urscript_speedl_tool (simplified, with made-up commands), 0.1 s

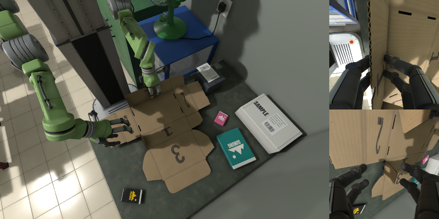R -164 678 195, 55 82 15, 71 -56 43, 66, tips 18 -41 146, 18 41 146, -18 41 147, -18 -41 146. L -41 724 419, 10 97 -22, 43 -24 -87, 0, tips 18 5 145, 18 -9 146, -18 -9 146, -18 4 146. Base. Camera 799, 2 91 42, 100 -2 0

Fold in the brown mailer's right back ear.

right: speedl(in_tool([0.075, -0.164, -0.072, -0.05, 0.13, 0.03]), a=5)
right: rq_move(122)
right: set_thumb([0.000, 0.000, 0.000])
right: set_index([0.000, 0.000, 0.000])
right: set_middle([0.000, 0.000, 0.000])
right: set_ring([0.000, 0.000, 0.000])
left: speedl(in_tool([0.004, 0.029, -0.057, -0.24, -0.03, 0.00]), a=5)
left: rq_move(255)
left: set_thumb([0.000, 0.000, 0.000])
left: set_index([0.000, 0.000, 0.000])
left: set_middle([0.000, 0.000, 0.000])
left: set_ring([0.000, 0.000, 0.000])
set_base([0.000, 0.000, 0.00])
